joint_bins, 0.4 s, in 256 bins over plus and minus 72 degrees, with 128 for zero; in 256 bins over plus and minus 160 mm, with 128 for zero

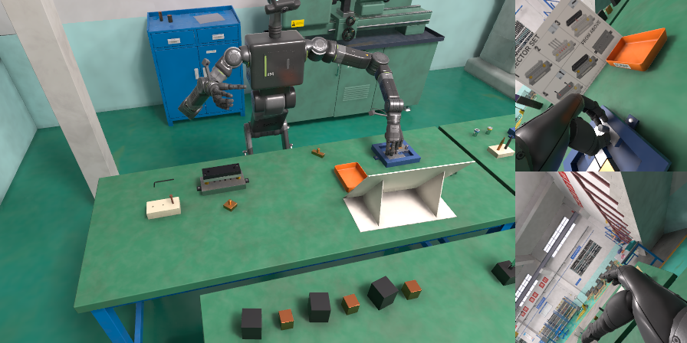R joints 28 48 2 119 -131 36 -78, 522 -279 477, 56 82 13, 81 -57 11, 96, tips 15 -12 123, 21 106 124, 4 106 125, -13 107 122, -28 104 102. L joints 49 72 -64 85 82 -35 -13, 502 451 51, 7 7 -100, -93 36 -4, 18, tips 15 -30 124, 24 -63 125, 6 -64 125, -9 -40 61, -21 -38 56. Torso joints 369. Base. Camera 1680 -431 1081, -75 14 -65, 21 98 -2

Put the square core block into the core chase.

128 128 128 128 128 128 128 255 128 128 128 128 128 128 128 128 128 128 128 128 128 128 128 129 132 130 135 123 128 137 72 127 132 128 127 124 128 128 125 128 128 128 131 128 127 130 128 128 128 128
